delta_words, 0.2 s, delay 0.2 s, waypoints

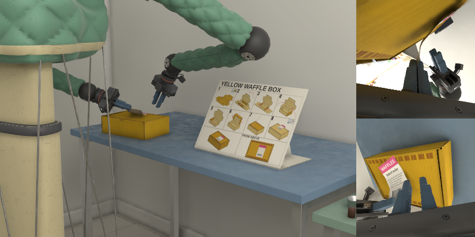R -98 367 2247, -39 87 30, 70 49 -52, 16. L -227 384 2252, 91 29 -30, 42 -71 57, 0. Base. Camera 509, 0 19 98, 100 1 0

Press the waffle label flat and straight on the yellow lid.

R right 0 tipaway 0 L near 2 tipaway 0 open 1 B500500500
